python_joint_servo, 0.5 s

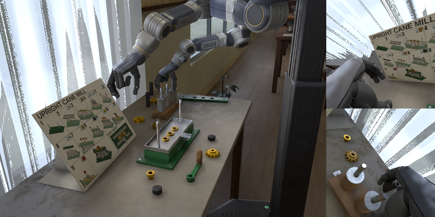R joints 83 53 -106 99 39 -48 20, 469 -283 129, -1 0 -100, 99 17 0, 61, tips 15 9 124, 23 85 126, 6 85 125, -10 40 66, -21 39 59. L joints -45 93 98 106 -64 -53 -46, 519 284 302, 0 0 -100, -91 -42 0, 45, tips 15 -17 125, 24 -76 126, 6 -76 125, -10 -41 66, -21 -39 59. Torso joints 675. Base. Camera 241 1200 622, 15 -91 -37, -99 -15 -3
right.servo_j([1.445, 0.931, -1.849, 1.736, 0.687, -0.833, 0.345])
right.gripper.move(0.061)
right.move_thumb(0.015, 0.009, 0.124)
right.move_index(0.023, 0.085, 0.126)
right.move_middle(0.006, 0.085, 0.125)
right.move_ring(-0.010, 0.040, 0.066)
right.move_little(-0.021, 0.039, 0.059)
left.servo_j([-0.791, 1.616, 1.704, 1.848, -1.124, -0.929, -0.796])
left.gripper.move(0.045)
left.move_thumb(0.015, -0.017, 0.125)
left.move_index(0.024, -0.076, 0.126)
left.move_middle(0.006, -0.076, 0.125)
left.move_ring(-0.010, -0.041, 0.066)
left.move_little(-0.021, -0.039, 0.059)
torso.move(0.675)
base.move(0.000, 0.000, 0.000)

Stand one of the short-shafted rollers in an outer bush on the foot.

right.servo_j([1.455, 0.898, -1.878, 1.699, 0.657, -0.795, 0.335])
right.move_thumb(0.015, 0.008, 0.124)
left.move_index(0.024, -0.076, 0.125)
left.move_middle(0.006, -0.077, 0.125)
left.move_ring(-0.010, -0.040, 0.066)
